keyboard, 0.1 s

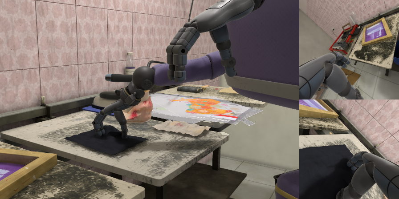R -116 285 938, -2 100 0, -93 -2 37, 67, tips 15 -3 105, 26 79 107, 7 79 107. L 87 48 493, 0 100 0, 90 0 43, 83, tips 17 11 104, 26 -92 107, 7 -92 107. Camera 299, 0 19 98, 100 0 0

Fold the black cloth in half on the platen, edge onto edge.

R> r1 x1 thumb 0 -6 -1 index 0 7 0 middle 0 7 0
